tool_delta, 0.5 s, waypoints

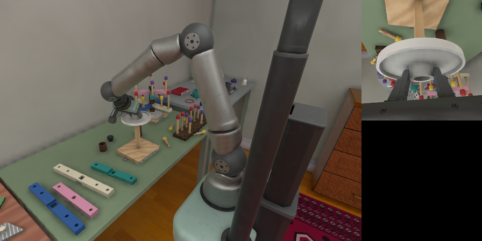R -200 404 826, 22 73 65, -95 0 32, 39. Base. Camera 618, 2 46 89, 100 -4 0

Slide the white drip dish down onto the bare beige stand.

R580500585500500500461 B500500500
